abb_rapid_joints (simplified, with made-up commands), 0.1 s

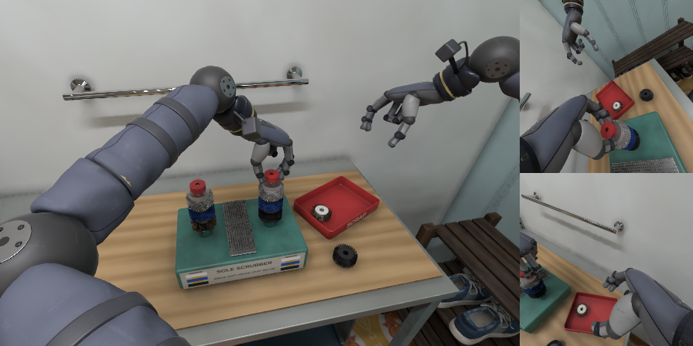R joints 90 51 -68 102 -97 69 -126, 576 -145 282, -5 43 -90, 99 11 0, 65, tips 15 7 124, 24 86 125, 7 86 125, -10 40 66, -21 39 59. L joints 96 39 -82 84 114 -70 -35, 568 108 225, 0 -1 -100, -18 98 -1, 24, tips 14 -26 124, 23 -65 125, 6 -66 125, -10 -43 56, -22 -42 51. Torso joints 627. Base. Camera 131 268 576, 77 -23 -60, -29 -96 0
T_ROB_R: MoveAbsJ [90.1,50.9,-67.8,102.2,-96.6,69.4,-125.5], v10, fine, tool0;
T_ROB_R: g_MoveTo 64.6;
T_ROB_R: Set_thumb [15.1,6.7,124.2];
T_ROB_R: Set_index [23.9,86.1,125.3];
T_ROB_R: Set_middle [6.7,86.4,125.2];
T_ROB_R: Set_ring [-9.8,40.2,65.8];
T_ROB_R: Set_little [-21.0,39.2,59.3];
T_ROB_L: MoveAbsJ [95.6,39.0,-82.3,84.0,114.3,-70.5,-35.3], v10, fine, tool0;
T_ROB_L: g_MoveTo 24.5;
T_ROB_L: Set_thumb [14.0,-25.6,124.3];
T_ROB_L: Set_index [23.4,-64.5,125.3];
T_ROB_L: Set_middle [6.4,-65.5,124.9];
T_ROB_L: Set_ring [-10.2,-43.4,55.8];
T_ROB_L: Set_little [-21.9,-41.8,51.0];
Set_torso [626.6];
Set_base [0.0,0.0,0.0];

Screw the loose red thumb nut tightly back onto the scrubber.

T_ROB_R: MoveAbsJ [90.1,50.9,-67.8,102.1,-96.6,69.4,-125.6], v10, fine, tool0;
T_ROB_R: Set_thumb [15.1,6.0,124.2];
T_ROB_R: Set_index [23.9,86.3,125.3];
T_ROB_R: Set_middle [6.7,86.2,125.2];
T_ROB_R: Set_ring [-9.8,40.8,65.3];
T_ROB_R: Set_little [-21.5,39.8,59.2];
T_ROB_L: MoveAbsJ [95.6,38.8,-82.3,83.6,114.3,-70.6,-35.5], v20, fine, tool0;
T_ROB_L: g_MoveTo 22.4;
T_ROB_L: Set_thumb [13.9,-24.5,124.3];
T_ROB_L: Set_index [23.6,-65.5,125.3];
T_ROB_L: Set_middle [6.4,-66.6,124.9];
T_ROB_L: Set_ring [-10.4,-43.7,55.6];
T_ROB_L: Set_little [-21.6,-41.7,51.0];
